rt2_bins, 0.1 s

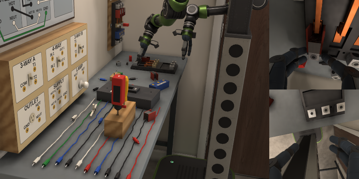R 133 -148 966, 1 0 -100, -11 -99 0, 69, tips 0 -43 145, 12 43 147, -12 42 147. L 419 -242 893, 32 -14 -94, 3 99 -14, 32, tips 0 25 145, 12 -24 146, -12 -24 147. Base. Camera -35 1703 1492, 22 -90 -38, -97 -25 4

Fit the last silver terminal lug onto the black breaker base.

0 128 128 128 128 128 128 114 128 128 128 128 128 128 128 128 128 132 130 140 131 130 119 165 128 126 127 128 128 128 128 128 128 128 128 128
